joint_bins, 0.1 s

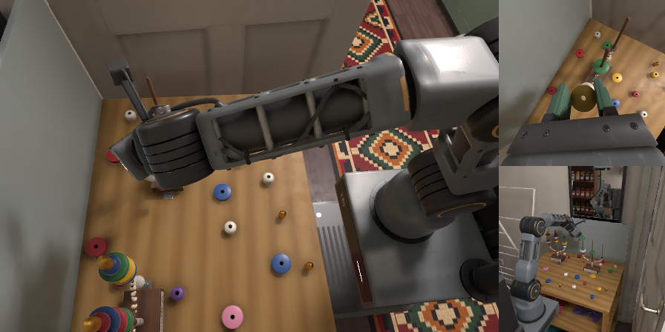R joints -2 18 91 -42 51 -106, 603 -78 279, 43 -51 -75, -77 -64 -1, 39. Torso joints 429. Base. Camera 478 187 716, -9 -43 -90, -99 9 6

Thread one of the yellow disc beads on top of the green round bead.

129 130 126 130 128 126 80 128 128 128 128
